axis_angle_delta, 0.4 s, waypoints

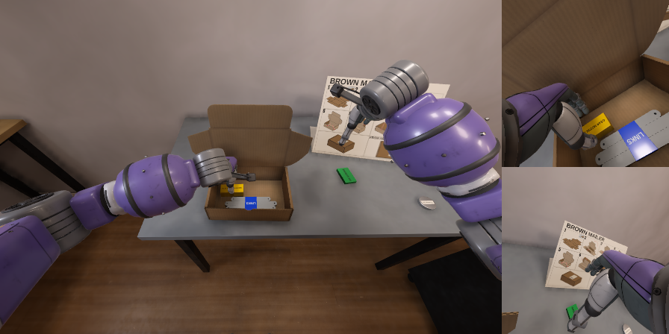R 558 -284 1057, 19 0 -98, 78 -60 16, 95, tips 15 -8 124, 21 102 125, 4 102 125, -13 102 122. L 491 62 889, 0 -2 -100, -100 0 0, 45, tips 15 -16 124, 21 -75 126, 4 -78 125, -13 -75 122. Base. Head 0 49. Camera 137 0 1371, 66 0 -75, 0 -100 0

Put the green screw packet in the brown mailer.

right position: 1.9 -5.6 -9.9; rotation: 0.16 0.12 -0.98 27.9; gripper: 9.5; thumb: 0.0 0.0 0.0; middle: 0.0 0.0 0.0; ring: 0.0 -0.1 0.0
left position: -1.8 0.7 7.4; rotation: -0.03 -0.94 -0.33 3.0; gripper: 4.2; thumb: 0.0 -0.1 0.0; index: 0.0 0.0 0.0; middle: 0.0 0.2 0.1; ring: 0.0 -0.1 0.0
base: 0.0 0.0 0.0
